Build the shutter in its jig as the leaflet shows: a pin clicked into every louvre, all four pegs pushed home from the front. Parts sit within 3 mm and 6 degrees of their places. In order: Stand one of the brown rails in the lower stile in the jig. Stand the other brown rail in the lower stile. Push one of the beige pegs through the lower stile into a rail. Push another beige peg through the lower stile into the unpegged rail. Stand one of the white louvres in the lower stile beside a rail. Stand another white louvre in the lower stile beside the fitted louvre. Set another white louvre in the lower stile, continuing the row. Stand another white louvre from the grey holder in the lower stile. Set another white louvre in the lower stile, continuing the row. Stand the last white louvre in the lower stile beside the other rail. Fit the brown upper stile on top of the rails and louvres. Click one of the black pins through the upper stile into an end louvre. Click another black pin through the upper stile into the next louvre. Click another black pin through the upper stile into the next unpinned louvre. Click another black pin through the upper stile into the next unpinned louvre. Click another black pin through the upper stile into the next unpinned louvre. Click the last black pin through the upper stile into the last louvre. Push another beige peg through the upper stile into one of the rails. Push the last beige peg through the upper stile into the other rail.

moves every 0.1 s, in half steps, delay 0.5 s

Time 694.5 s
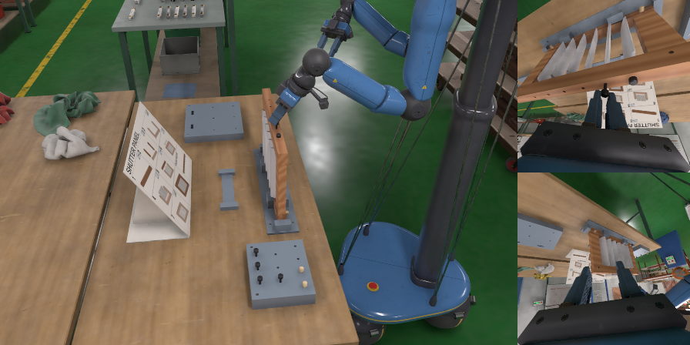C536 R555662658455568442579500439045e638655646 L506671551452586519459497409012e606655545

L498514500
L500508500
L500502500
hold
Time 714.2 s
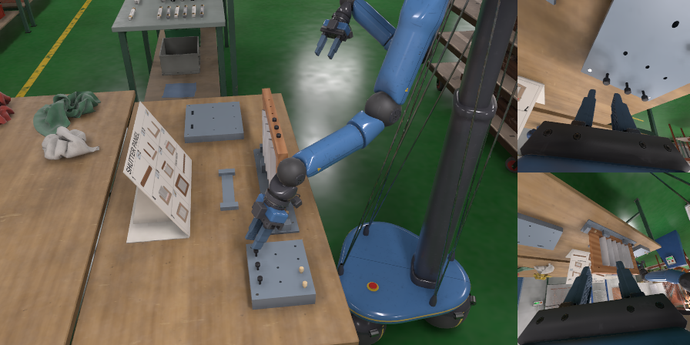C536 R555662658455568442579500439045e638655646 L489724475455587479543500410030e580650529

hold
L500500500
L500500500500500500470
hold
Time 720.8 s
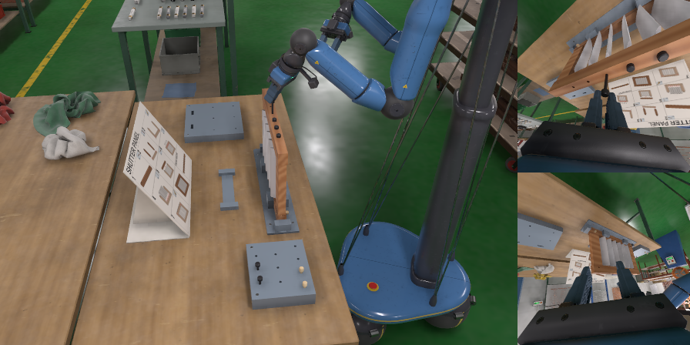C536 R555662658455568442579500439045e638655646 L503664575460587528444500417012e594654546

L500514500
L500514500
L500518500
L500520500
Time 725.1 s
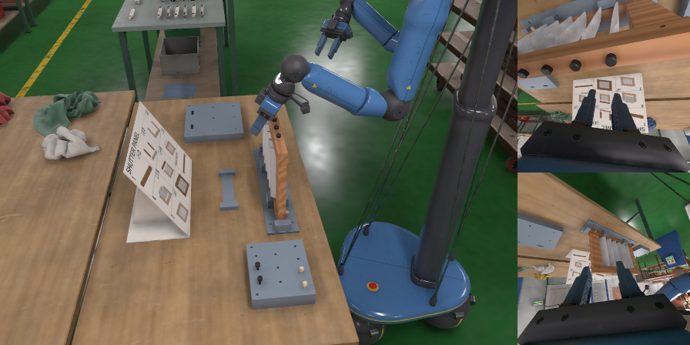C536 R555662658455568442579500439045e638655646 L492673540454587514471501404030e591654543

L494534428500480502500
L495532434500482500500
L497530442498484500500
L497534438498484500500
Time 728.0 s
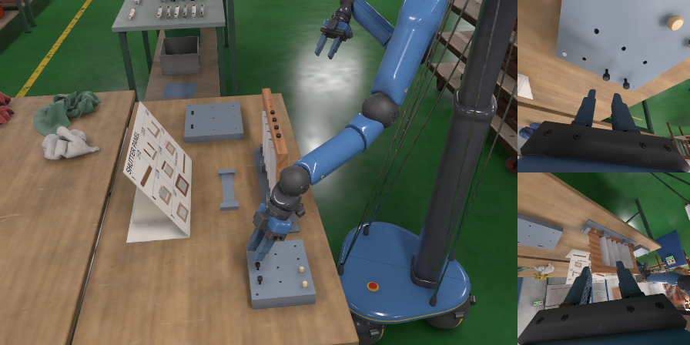C536 R555662658455568442579500439045e638655646 L490720462455587478543499410030e577648523

L500520500
L500510500
L500504500
hold
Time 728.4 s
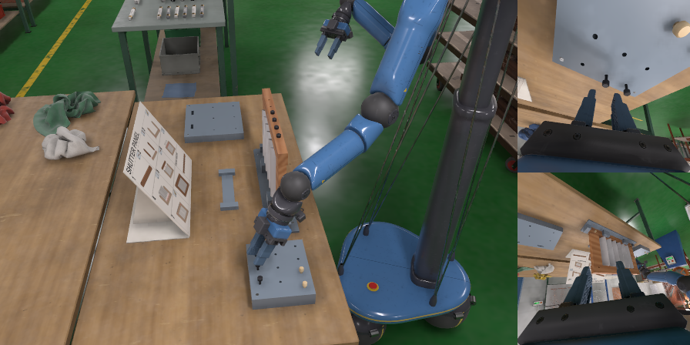C536 R555662658455568442579500439045e638655646 L491725462455587479543500410030e576647522

hold
L500498500500500500470
hold
hold
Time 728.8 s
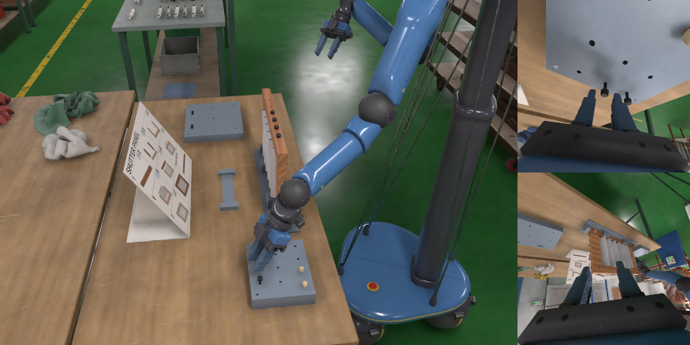C536 R555662658455568442579500439045e638655646 L490729462455586479543500410030e574646520

hold
hold
hold
hold
hold
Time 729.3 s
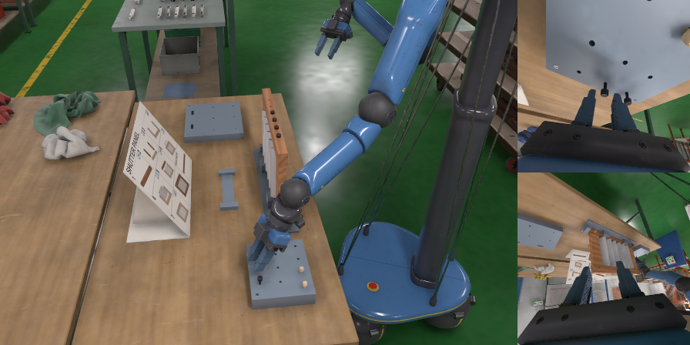C536 R555662658455568442579500439045e638655646 L490729462455586479543500410028e574646520

L500486500
L500470500
L500450500
L502436504
L499430518500504500500
L496434540500510500500
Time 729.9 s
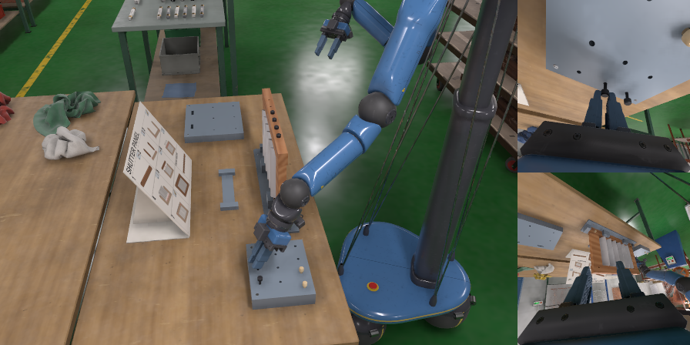C536 R555662658455568442579500439045e638655646 L490729462455586479543500410012e574646520

L491440566500520500500
L490446586500526500500
L489452588500524500500
L490456580502522502500
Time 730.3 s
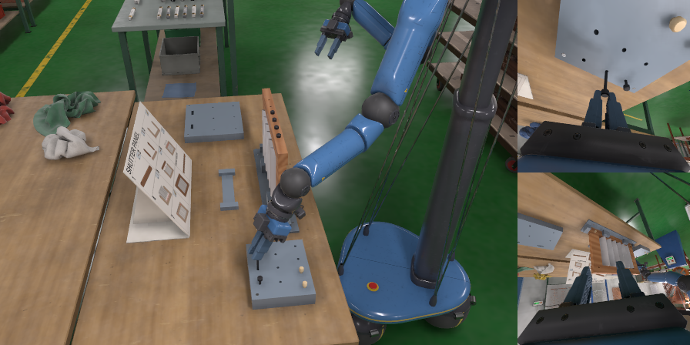C536 R555662658455568442579500439045e638655646 L490719462455586478543500410012e577648523

L492460570502520502500
L493464564500520500500
L490460568500520500500
L490454574502520500500
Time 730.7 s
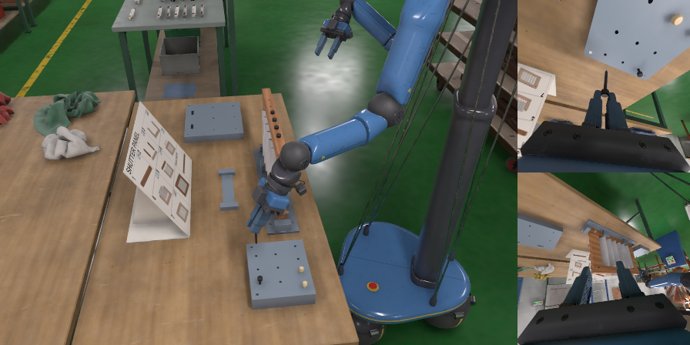C536 R555662658455568442579500439045e638655646 L489706475452586484531500405012e583651530

L492458570502518500500
L495462562502518502500
L495458566500520502500
L494454574500520500500
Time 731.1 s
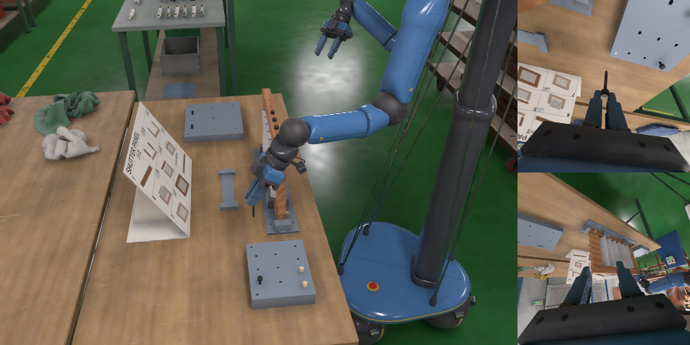C536 R555662658455568442579500439045e638655646 L488696491450586492516500401012e587652535

L494458570502518500500
L495462560502516502500
L497460566500518502500
L498456574500520500500
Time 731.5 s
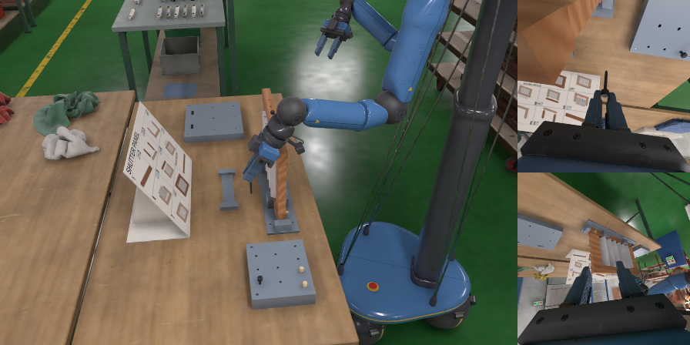C536 R555662658455568442579500439045e638655646 L486687506449586499502501400012e588653537

L500460570500520500500
L503466562500518500500
L505464566502518500500
L506462574502520500500
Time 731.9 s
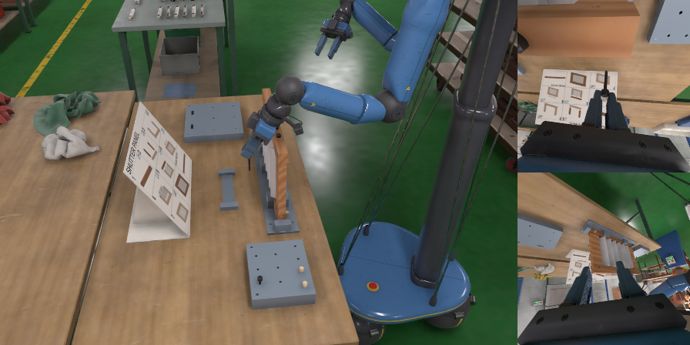C536 R555662658455568442579500439045e638655646 L485678521448585506489501401012e588653539

L508466571500520500500
L511472565500518500500
L514474569500520500500
L520474575500522500500
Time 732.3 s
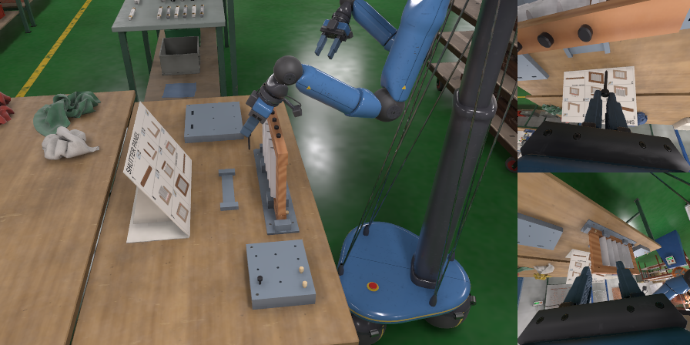C536 R555662658455568442579500439045e638655646 L485669536450585513474500403012e586653541

L520478571500520500500
L523484563500518498500
L530488570500522498500
L538492580500526498500
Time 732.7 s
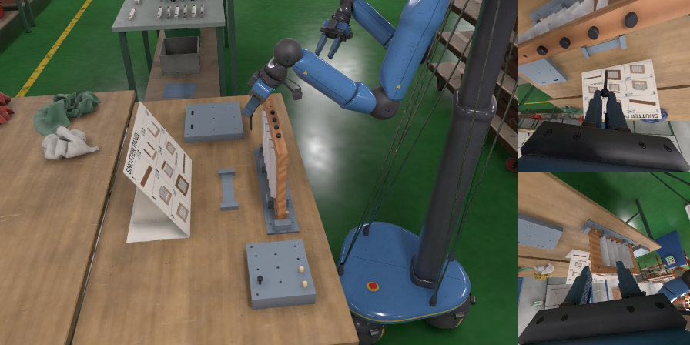C536 R555662658455568442579500439045e638655646 L487662552452585520461500408012e584652543

L546498582498526498500
L546504574498522498500
L530514546500514498500
L513518519
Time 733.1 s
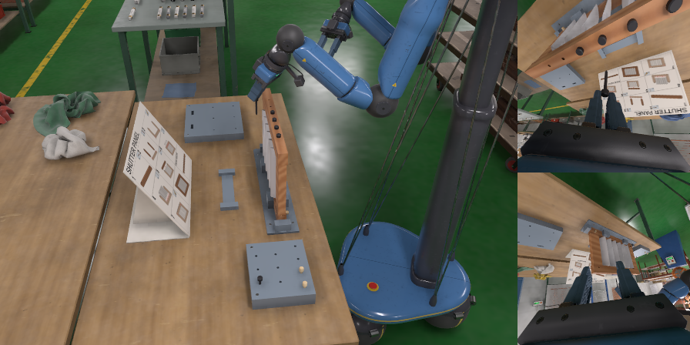C536 R555662658455568442579500439045e638655646 L491657567456586527447499415012e583652546

L504514504502502500500
hold
hold
L500500500
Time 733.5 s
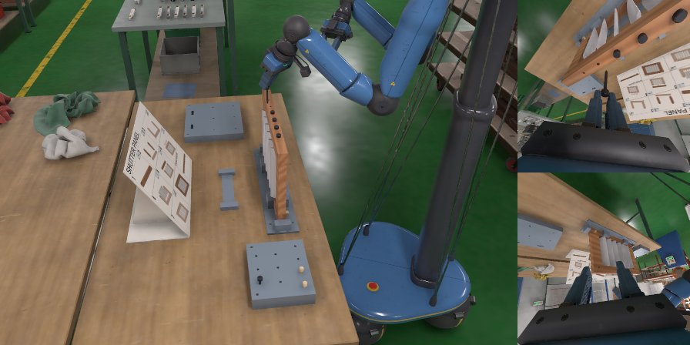C536 R555662658455568442579500439045e638655646 L501657585463587533433499426012e585653549

hold
hold
hold
hold
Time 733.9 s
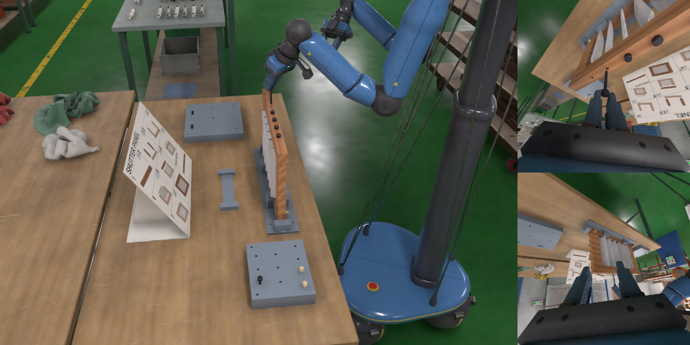C536 R555662658455568442579500439045e638655646 L502659587464586535430500428012e588653549

L500502500498500500500
L500504500496500502500
L500506502498500504500
L502508502
L502512500
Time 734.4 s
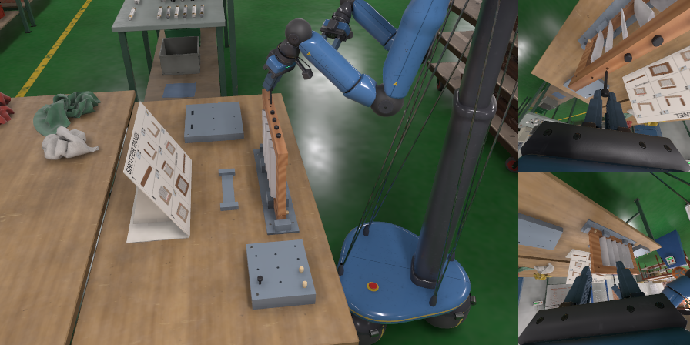C536 R555662658455568442579500439045e638655646 L502659587464586535430500428012e588653549

L502512498
L500510498
L500510500
L500510500
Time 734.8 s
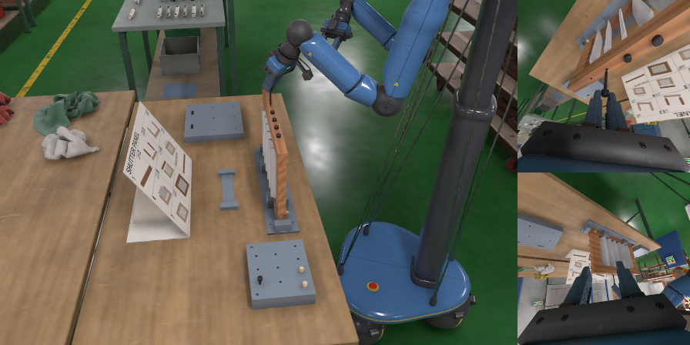C536 R555662658455568442579500439045e638655646 L502661588462586534430498428012e589653549

L500510500
L500510500
L500512500
L502512500
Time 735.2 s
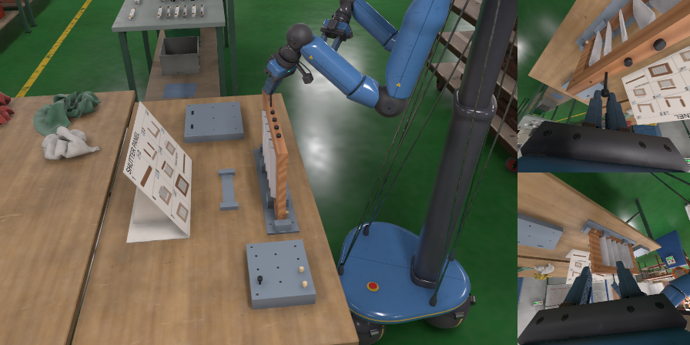C536 R555662658455568442579500439045e638655646 L502663587462586534430498428012e590653548

L502510500
L500512500
L500516500
L500514500
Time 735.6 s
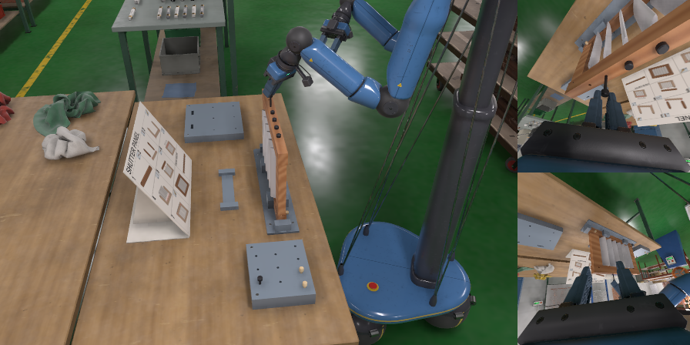C536 R555662658455568442579500439045e638655646 L502666588462586534430498428012e591654548

L500514500
L500518500
L500520500
L500522500498500498500
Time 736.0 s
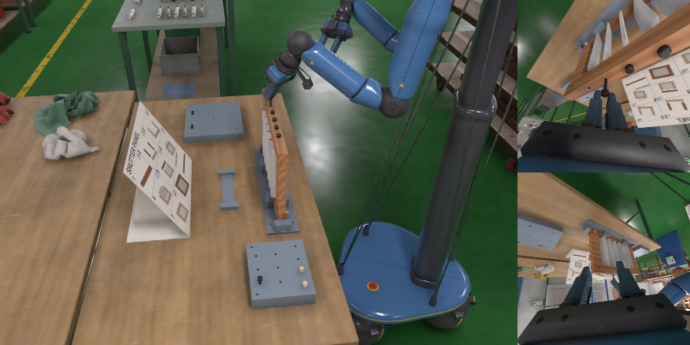C536 R555662658455568442579500439045e638655646 L502668588462586534430497428012e593654548

L500520500
L500520500
L500518500
L500518500
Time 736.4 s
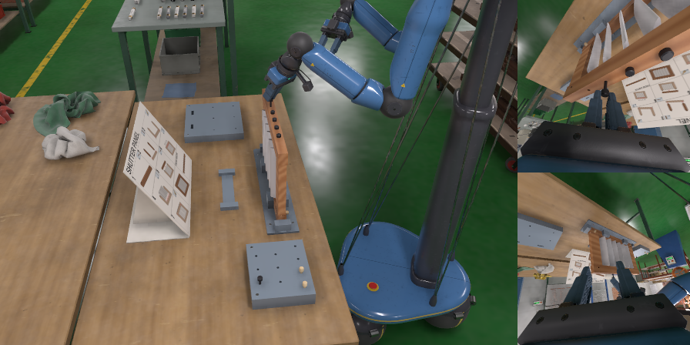C536 R555662658455568442579500439045e638654646 L503669588462586534430497428012e593654547

L500518500
L500518500
L500514500
L500508500
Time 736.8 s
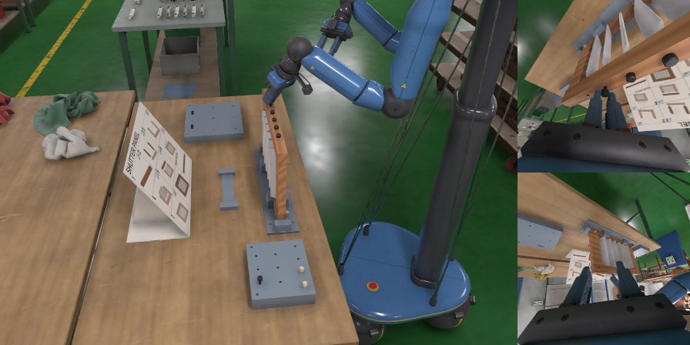C536 R555662658455568442579500439045e638655646 L502672588462586533430497428012e595654547

L500502500
hold
hold
hold
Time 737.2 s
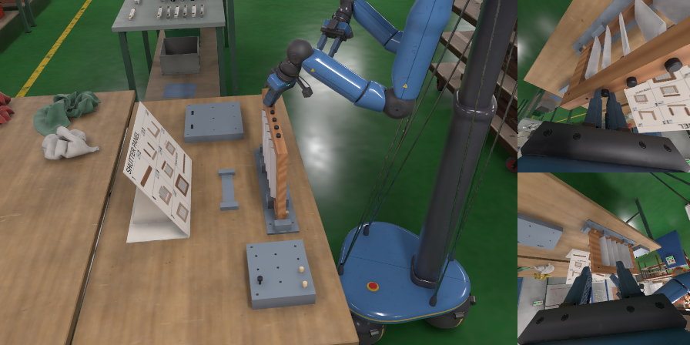C536 R555662658455568442579500439045e638655646 L502674588462586533430497428012e595654547

L500500500500500500514
hold
hold
hold
L500500500
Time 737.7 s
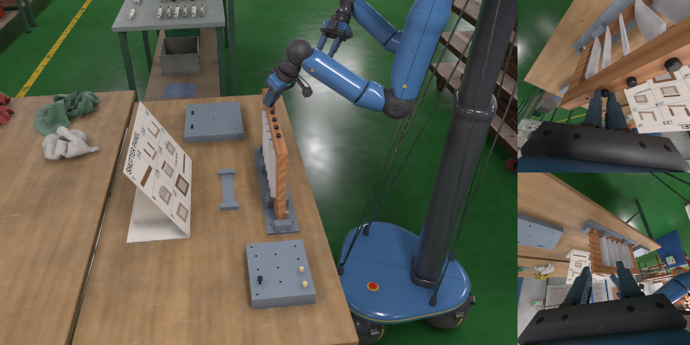C536 R555662658455568442579500439045e638655646 L502674588462586533430497428012e595654547

hold
hold
hold
L500488500
L500474496500500500504
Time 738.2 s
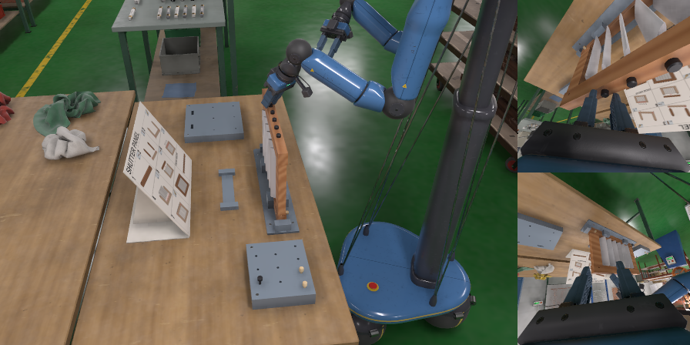C536 R555662658455568442579500439045e638655646 L502674588462586533430497428026e595654547

L493462482500496500500
L486460461500490500500
L475478435500482500500
L469500412500478500500
L471510410502478500500
L476512419502478500500
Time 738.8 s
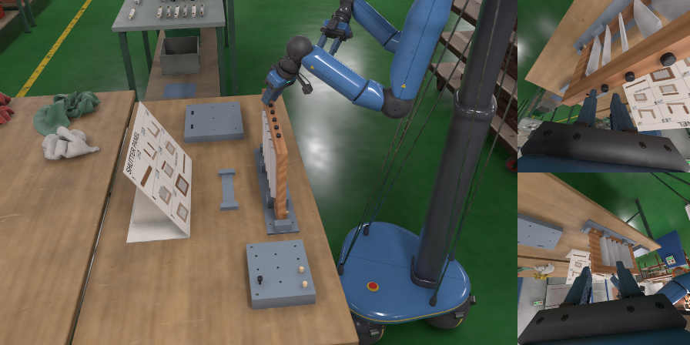C536 R555662658455568442579500439045e638655646 L502670587462586533431497428027e594654547

L480514427500480500500
L481514433498482500500
L484516429498482500500
L484518423500480500500
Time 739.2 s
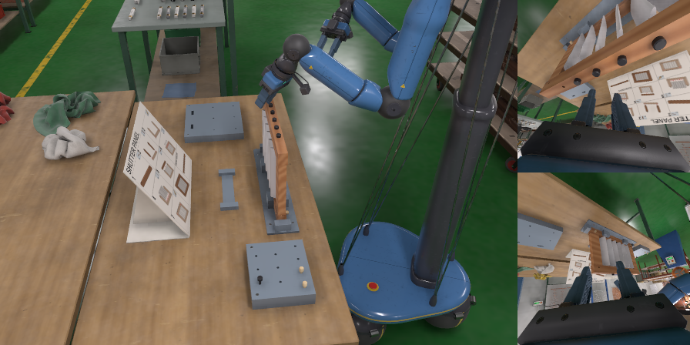C536 R555662658455568442579500439045e638655646 L497667571458586528441498419030e592654546

L486518427500482500500
L487520433500484500500
L488524429500482500500
L488526421500480500500
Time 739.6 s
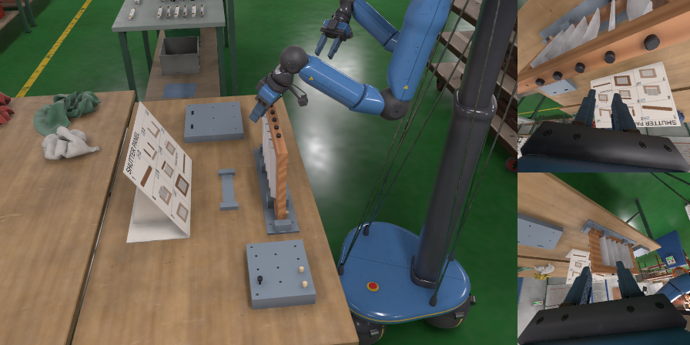C536 R555662658455568442579500439045e638655646 L492670555454586522454498411030e591654544

L492524427498480500500
L493522438498482500500
L494528432500482500500
L496532422500480500500
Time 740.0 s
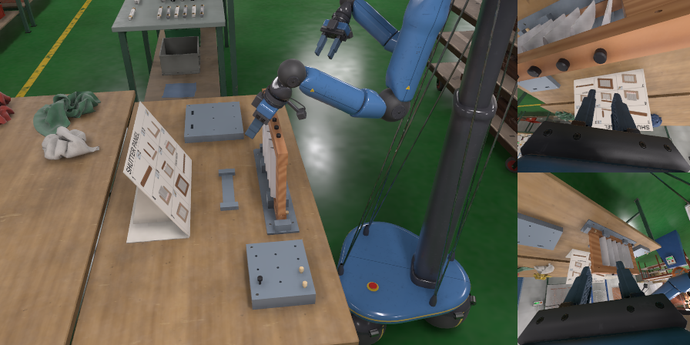C536 R555662658455568442579500439045e638655646 L489675539452586516466499406030e590654542

L498530428500482500500
L497528436500484500500
L498532432500482500500
L500536424498480500500
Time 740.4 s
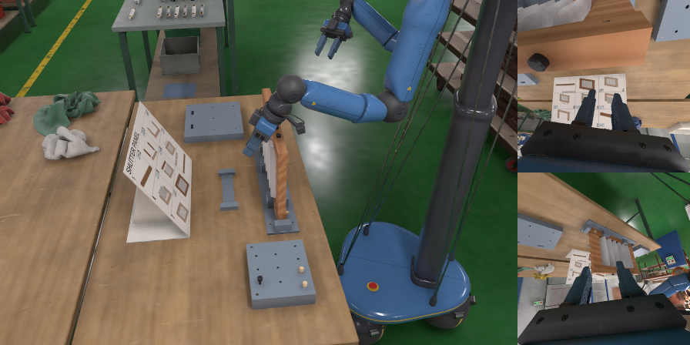C536 R555662658455568442579500439045e638655646 L487680523450586509480499402030e589653540

L502534430498482500500
L503532436500484500500
L503534434500484500500
L504536430500482500500
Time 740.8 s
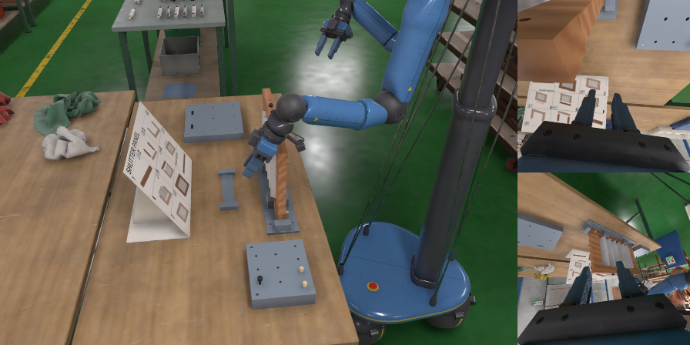C536 R555662658455568442579500439045e638655646 L486687507450586503493500400030e588653537

L506538428500480500500
L508540430500482500500
L507536436498484500500
L507536440498484500500
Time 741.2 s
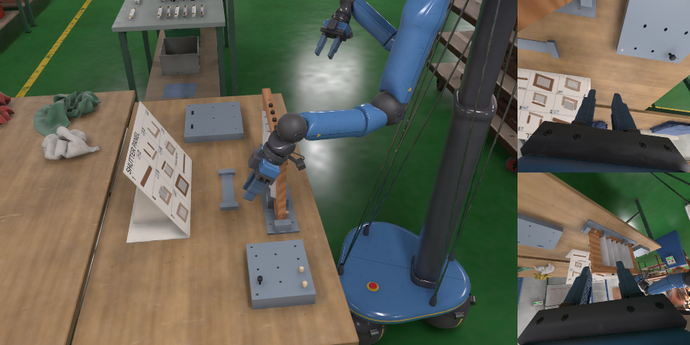C536 R555662658455568442579500439045e638655646 L486695492450586496507500400030e585652534

L510542430500480500500
L514548419500478500500
L514550419500478500500
L514546429500482500500
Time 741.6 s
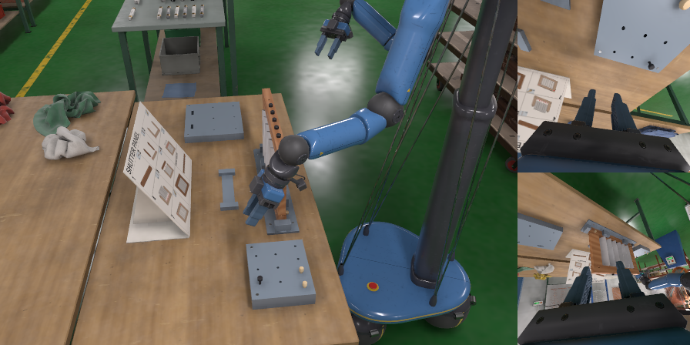C536 R555662658455568442579500439045e638655646 L487704476451586490520500402030e582651529

L511532448500486500500
L506516470498492500500
L503506488498496500500
L502502496
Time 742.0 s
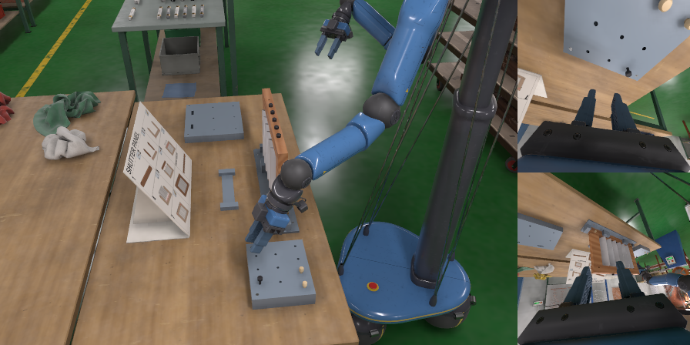C536 R555662658455568442579500439045e638655646 L490714460453586483535500406030e578648522

hold
hold
hold
hold
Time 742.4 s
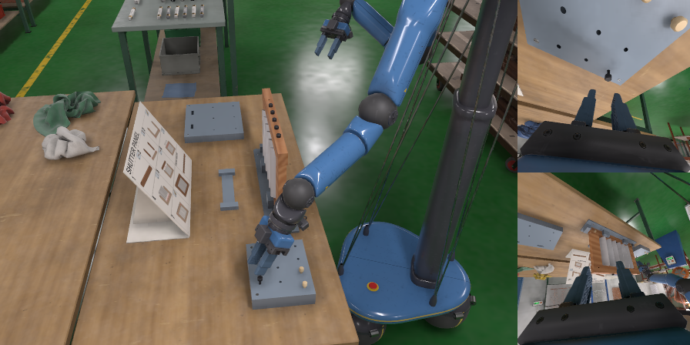C536 R555662657455568442579500439045e638655646 L491721450454586479543500410030e573644515

hold
hold
L502508500
L502518500500500498500
L500526500
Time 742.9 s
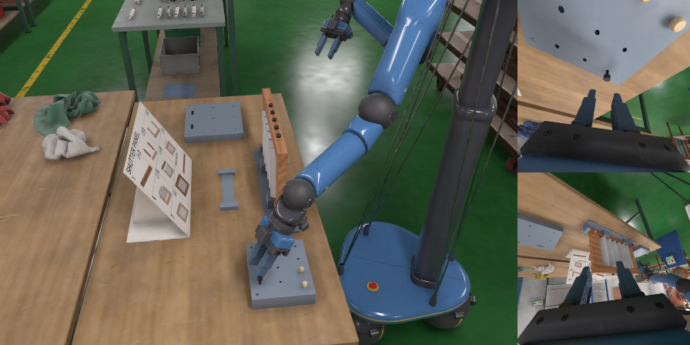C536 R555662658455568442579500439045e638655646 L492721450455586478543500410030e573644515

L500534500
L502530500
L502518500
L500508500
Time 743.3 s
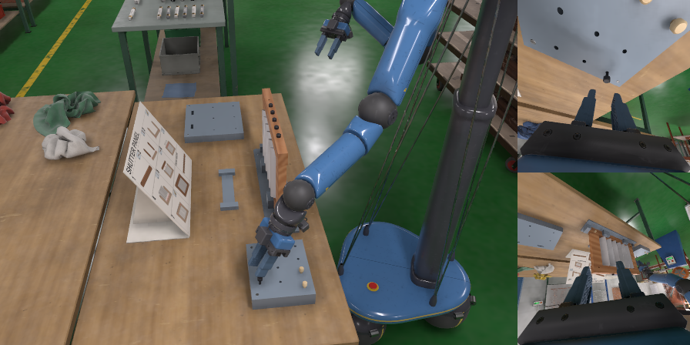C536 R555662658455568442579500439045e638655646 L492722450455587478543500410030e573644515

L500504500
hold
hold
L500500500500500500470
